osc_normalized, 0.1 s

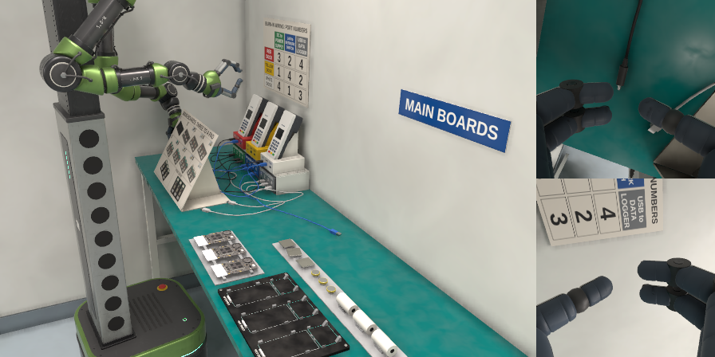R 388 -231 1263, 98 -4 20, -20 1 98, 21, tips 0 -20 129, 12 18 131, -12 19 131. L 335 290 871, -1 5 -100, 22 -97 -5, 21, tips 0 19 129, 12 -18 130, -12 -18 131. Base. Camera -409 -1707 1557, 48 79 -38, 85 -52 0

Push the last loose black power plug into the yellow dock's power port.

[0.000, 0.000, 0.000, 0.000, 0.000, 0.000, 0.67, 0.000, 0.000, 0.000, 0.000, 0.000, 0.000, 0.000, 0.000, 0.000, 0.000, 0.018, -0.098, 0.000, 0.000, 0.000, 0.68, 0.000, 0.000, 0.000, 0.000, 0.000, 0.000, 0.000, 0.000, 0.000, 0.000, 0.000, 0.000]
